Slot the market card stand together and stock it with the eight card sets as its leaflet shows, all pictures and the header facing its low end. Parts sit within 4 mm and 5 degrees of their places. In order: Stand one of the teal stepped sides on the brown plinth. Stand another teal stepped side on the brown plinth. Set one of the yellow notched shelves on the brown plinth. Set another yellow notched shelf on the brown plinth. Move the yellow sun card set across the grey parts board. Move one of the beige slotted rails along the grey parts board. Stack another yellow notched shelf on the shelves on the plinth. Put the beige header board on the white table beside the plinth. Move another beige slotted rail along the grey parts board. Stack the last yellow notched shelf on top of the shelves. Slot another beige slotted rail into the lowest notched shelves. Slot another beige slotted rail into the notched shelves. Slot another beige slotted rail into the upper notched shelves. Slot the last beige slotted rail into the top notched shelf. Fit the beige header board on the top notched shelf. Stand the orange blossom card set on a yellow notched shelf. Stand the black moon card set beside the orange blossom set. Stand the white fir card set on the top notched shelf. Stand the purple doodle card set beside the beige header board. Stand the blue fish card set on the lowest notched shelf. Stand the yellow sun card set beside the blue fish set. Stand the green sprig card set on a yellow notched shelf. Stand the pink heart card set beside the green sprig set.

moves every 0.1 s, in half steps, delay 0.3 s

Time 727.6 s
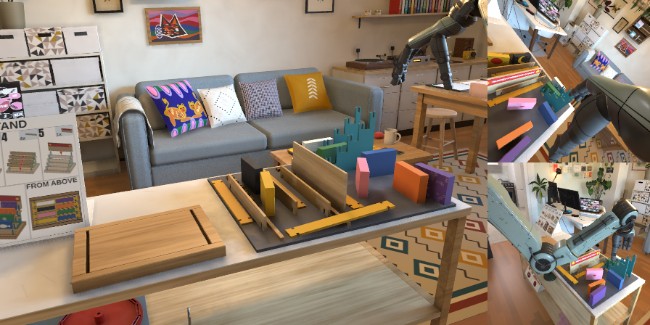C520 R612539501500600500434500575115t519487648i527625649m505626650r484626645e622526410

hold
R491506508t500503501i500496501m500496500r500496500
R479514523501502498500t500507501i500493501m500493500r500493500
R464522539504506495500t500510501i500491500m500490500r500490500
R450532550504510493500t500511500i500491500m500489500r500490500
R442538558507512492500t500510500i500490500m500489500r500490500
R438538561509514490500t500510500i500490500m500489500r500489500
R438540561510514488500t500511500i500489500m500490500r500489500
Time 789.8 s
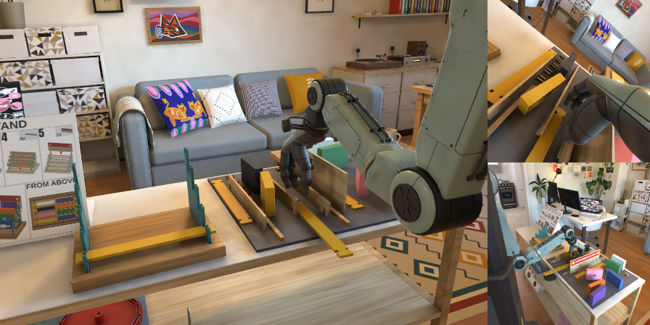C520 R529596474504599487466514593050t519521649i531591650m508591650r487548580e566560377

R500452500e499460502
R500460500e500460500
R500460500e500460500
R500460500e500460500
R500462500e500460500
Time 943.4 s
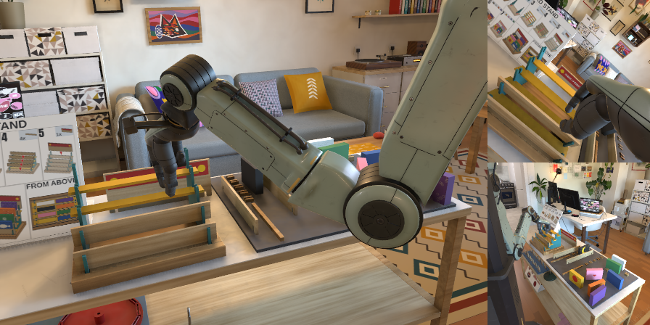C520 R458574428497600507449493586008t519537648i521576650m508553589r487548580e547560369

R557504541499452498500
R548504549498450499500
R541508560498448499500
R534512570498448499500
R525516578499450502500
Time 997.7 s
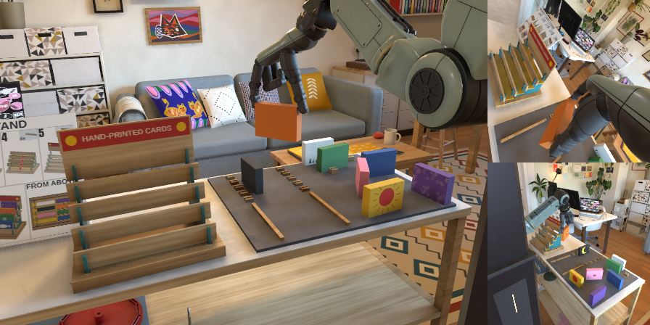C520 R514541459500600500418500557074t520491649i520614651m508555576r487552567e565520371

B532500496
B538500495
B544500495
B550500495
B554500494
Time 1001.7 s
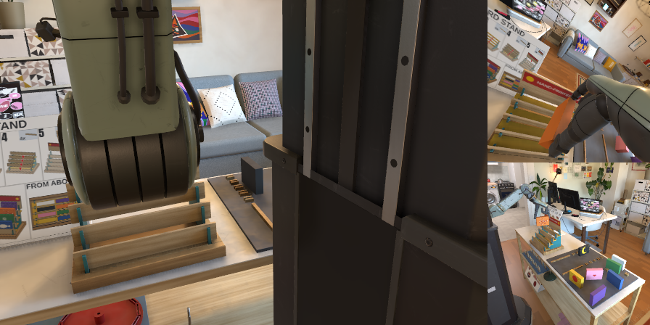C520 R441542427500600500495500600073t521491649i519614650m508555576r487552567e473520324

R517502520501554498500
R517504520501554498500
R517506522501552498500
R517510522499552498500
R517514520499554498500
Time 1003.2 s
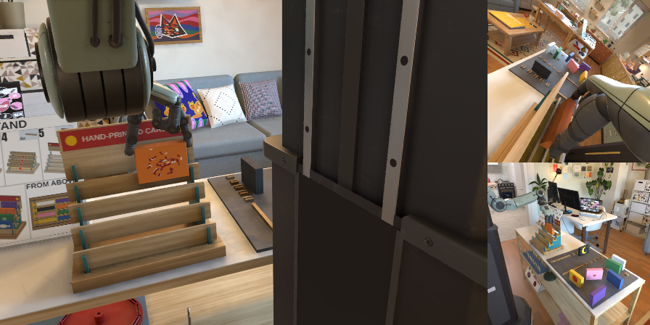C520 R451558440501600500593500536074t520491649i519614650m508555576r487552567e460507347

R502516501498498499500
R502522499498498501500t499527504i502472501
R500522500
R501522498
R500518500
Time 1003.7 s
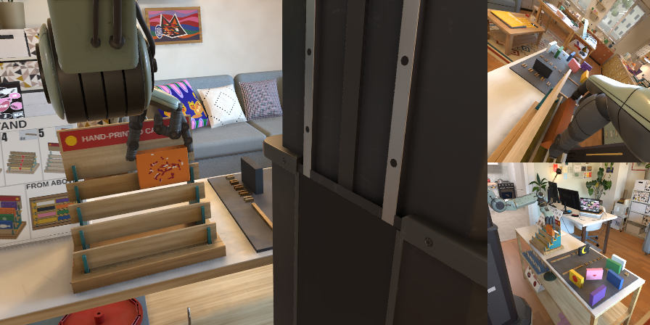C520 R452561440501600499593500537074t520491649i519614650m508555576r487552567e460508347

R500514500
R500508500
hold
hold
R501502498500500500500t500513503i501486502
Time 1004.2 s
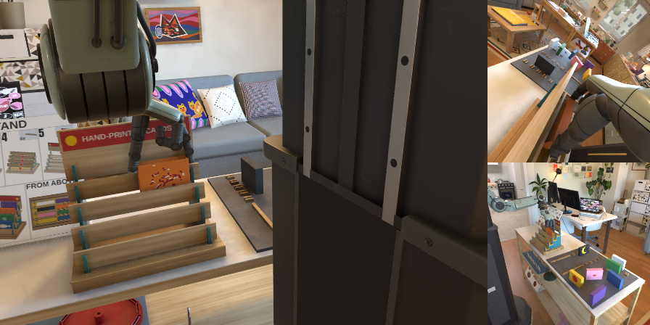C520 R452566440500600499593500537074t519491649i520614651m508555576r487552567e460508347

R500502500t499500500i500499500
Rt500499500i500501500
hold
Ri500500501
Rt501500500i500500501
Ri500503500
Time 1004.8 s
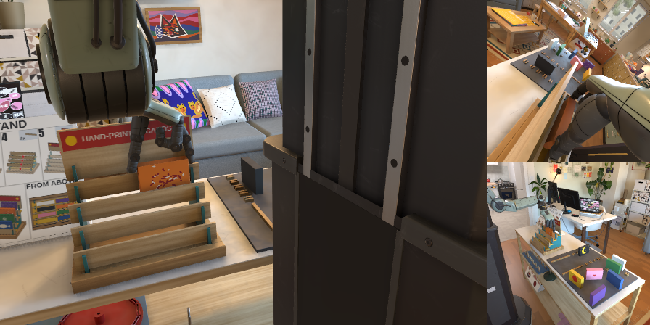C520 R452566440500600499593500537077t519489648i520616650m508555576r487552567e460508347

Ri500503499
Rt500501500
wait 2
Ri501503499
Rt500502500i501504499
hold
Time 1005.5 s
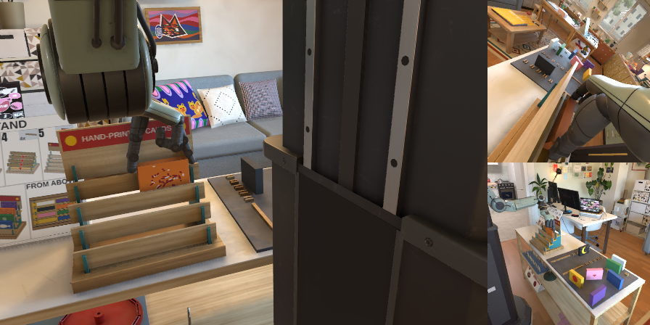C520 R452566440500600499593500537079t519488648i520618651m508555576r487552567e460508347

Ri500504499
Ri500501500
Rt500502500i499500500
Rt500504501i499498501
Rt500504501
Rt500504501
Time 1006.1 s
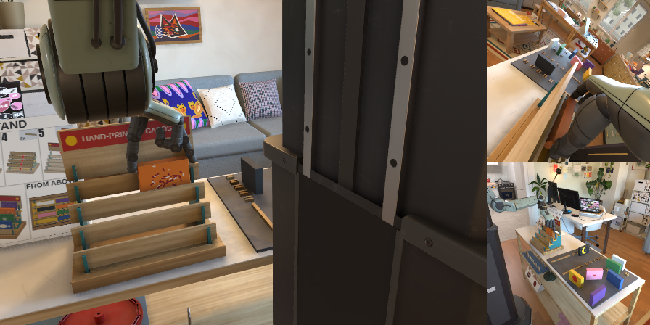C520 R452567440500600499593500537078t519490647i520621650m508555576r487552567e460508347

hold
hold
hold
hold
hold
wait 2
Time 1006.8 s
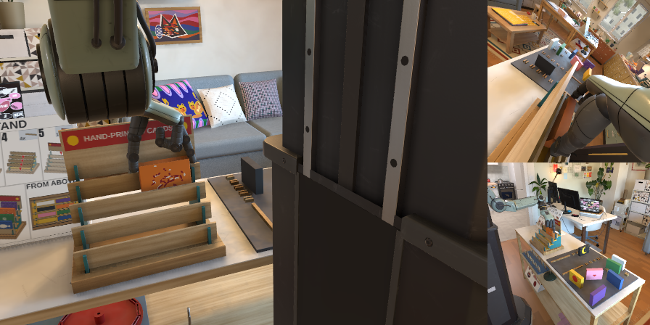C520 R452567440500600499593500537075t520493648i520620650m508555576r487552567e460508347

Rt501502500
Ri501499500
Rt501503501
Rt501504501i501498500
Rt500504501i500496501
Rt500502500i500494501
Ri500492502
Rt500502501i500491502
Rt500501500i500490502
Rt500504501i500490502
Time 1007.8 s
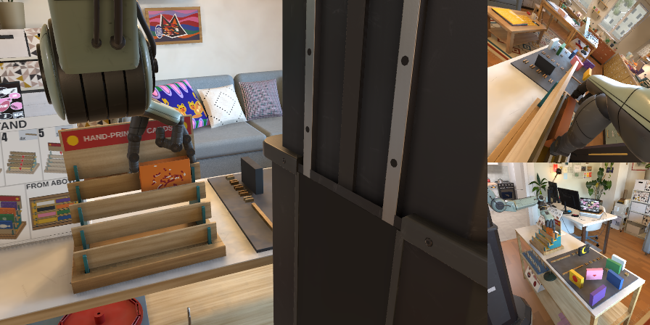C520 R452567440500600499593500537074t520493648i521617650m508555576r487552567e460508347

Rt500503500i500490502
Rt500505501i500491502
Rt499505501i500490502
Rt499506501
hold
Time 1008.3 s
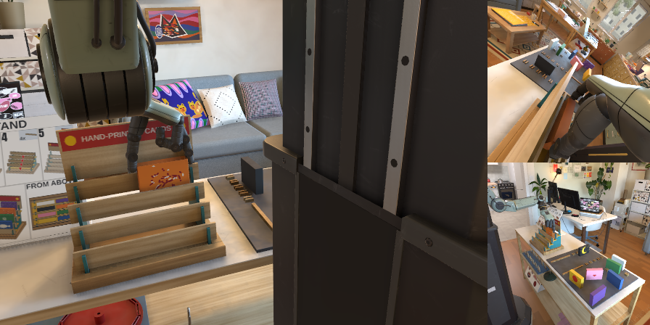C520 R452566440500600499593500537075t520489647i520613651m508555576r487552567e460508347

Ri500491501
hold
hold
Ri500492501
hold
Ri500491501
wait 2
R500490500
R501472498i501490502
R500456500
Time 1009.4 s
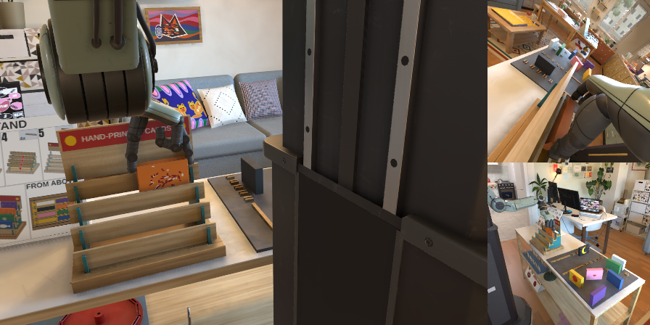C520 R452567440500600499593500537075t519490647i520613651m508555576r487552567e460508347

R500452500
R500464500
R500484500
Ri500491501
hold
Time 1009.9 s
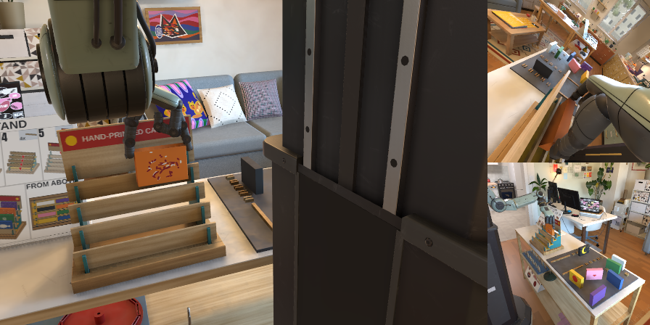C520 R452557440500600499593500537075t519489647i521613652m508555576r487552567e460508347

hold
hold
hold
Rt499506501i500490501
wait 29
Rt500506502
hold
Rt500506501i500491502
Ri500491502
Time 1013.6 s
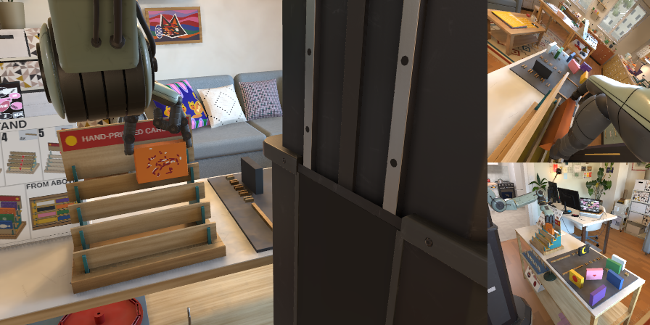C520 R452557440500600499593500537075t519489647i520612651m508555576r487552567e460508347

Rt500506501i500492501
Rt500506501
Ri500492501
hold
Rt500506501
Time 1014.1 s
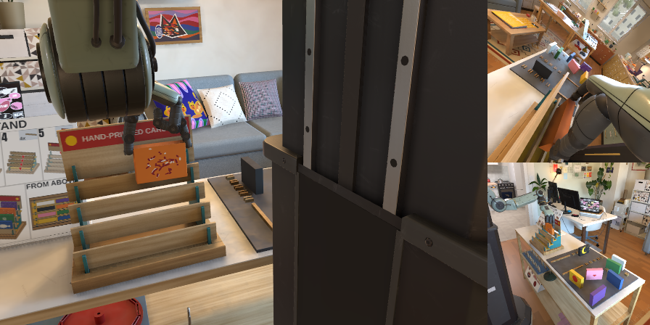C520 R452557440500600499593500537075t519488647i520612652m508555576r487552567e460508347

hold
hold
Ri501491501
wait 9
Ri499491501
hold
hold
hold
hold
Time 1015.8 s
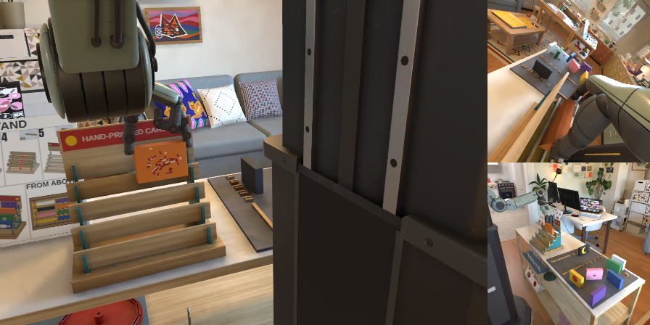C520 R452557440500600499593500537075t519489647i520612651m508555576r487552567e460508347

Ri501491502
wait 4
Ri500491501
hold
Ri500492501
hold
hold
hold
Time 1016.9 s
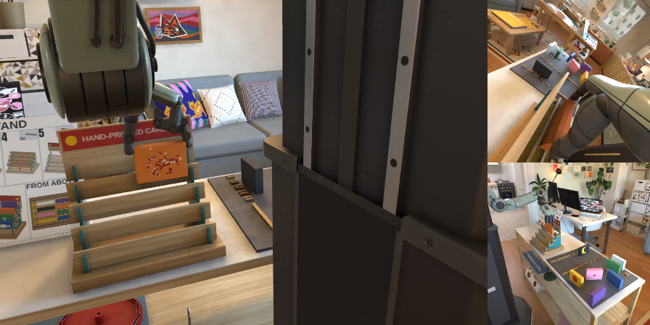C520 R452557440500600499593500537075t519489647i520613651m508555576r487552567e460508347

hold
hold
hold
hold
Ri500491501
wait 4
R502500501i501491502
R504512501501502498500
R504522501501504498500
R502526501i500490501
R500526500i500491501
R501524498t500505501
R501520498
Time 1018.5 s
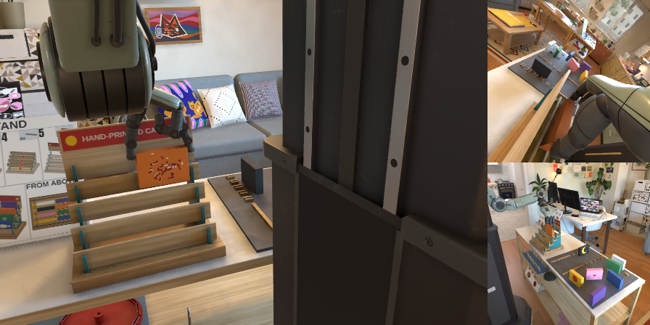C520 R452561441501600499594499535075t519489647i521613652m508555576r487552567e460507348

R501516498
R500510500t500506501
R500504500
hold
Ri499491501
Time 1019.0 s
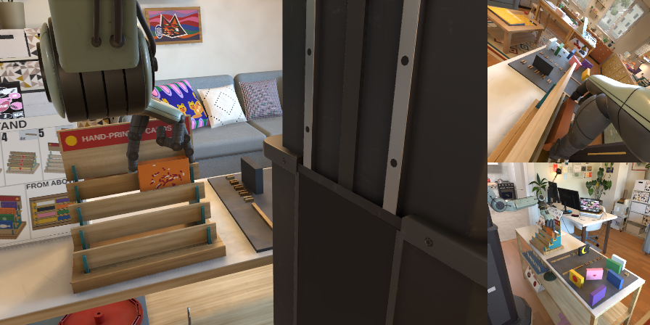C520 R452566440501600499594499535075t519489647i521613652m508555576r487552567e460507348

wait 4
Ri501491501
hold
hold
Ri501491502
Ri501490502
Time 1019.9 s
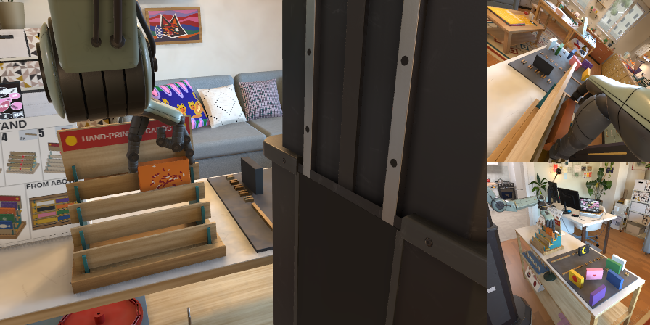C520 R452566440501600499594499535075t519489647i520612651m508555576r487552567e460507348

Rt500508502i501485503
Rt500506501i500489502
Rt500506501i500491501
Rt500506501i500492501
Ri500493501
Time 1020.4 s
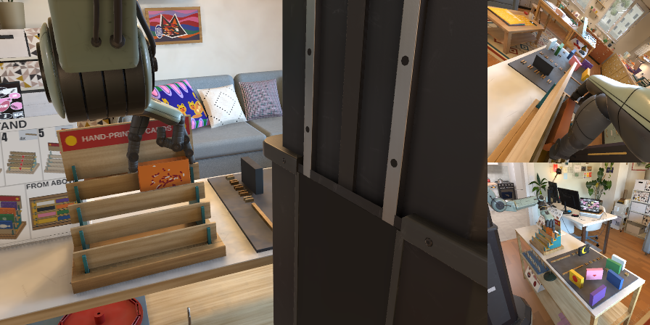C520 R453566440501600499594499535076t519488647i521612652m508555576r487552567e460507348

Rt500506501i500494501
Rt499506501i499495501
Ri499495501
Ri500495501
Rt500506501i500495501
Ri500496501
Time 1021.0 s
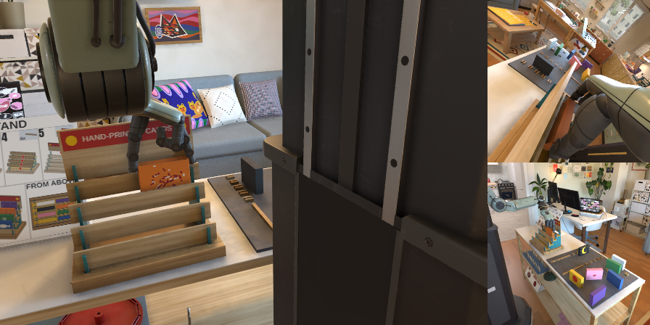C520 R452566440501600499594499535075t519490647i519615651m508555576r487552567e460507348

Ri500496501
Rt500506502i500496501
hold
Rt500505501
Rt500503500i501496501
Ri501497501
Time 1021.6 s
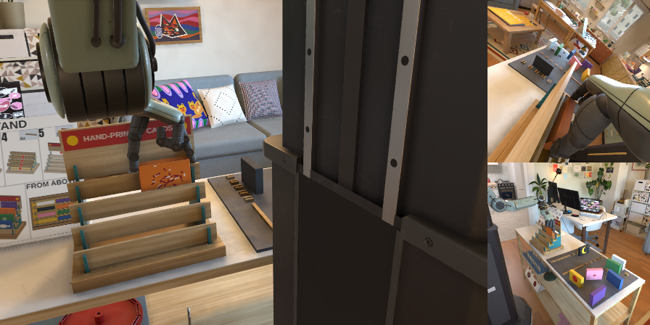C520 R452566440501600499594499535076t519490648i519616651m508555576r487552567e460507348

Rt500505501
hold
Rt501506501i500498500
hold
hold
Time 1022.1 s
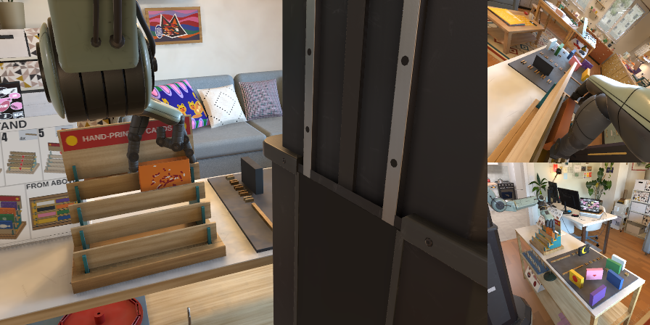C520 R452566440501600499594499535076t519490647i520616651m508555576r487552567e460507348

hold
Ri500499500
hold
Ri499499500
hold
Rt499506501i499500499
hold
Ri500500499
Ri500500499
Ri501502498
Ri501503498
Rt500506502i500503498
hold
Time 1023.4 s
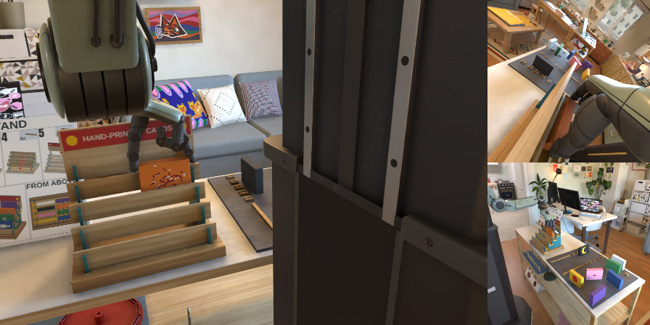C520 R452566440501600499594499535075t519491647i519617651m508555576r487552567e460507348

hold
Rt500500499i500499501
Rt500498499i500498502
Rt500499499i500497501
Ri500496501
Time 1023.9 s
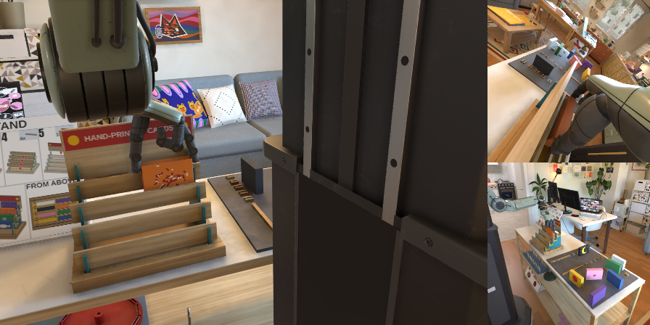C520 R452566440501600499594499535073t519496649i520622648m508555576r487552567e460507348

R500500500t501501500i500496501
hold
hold
hold
Ri500497501
Ri500496501
